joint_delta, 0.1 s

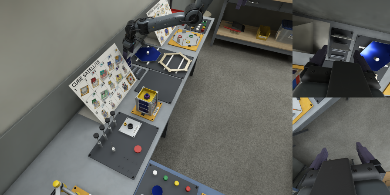R joints -18 102 -44 129 -29 -22 112, 170 -440 278, 0 0 -100, 0 -100 0, 94. L joints 15 10 39 61 -3 -69 -16, 462 557 142, 18 7 -98, 35 -94 0, 86. Torso joints 769. Base. Camera -346 1177 862, 46 -46 -76, -70 -71 0

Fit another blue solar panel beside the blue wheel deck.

R500499500500499500500500 L499500502499498504498500 B500500500
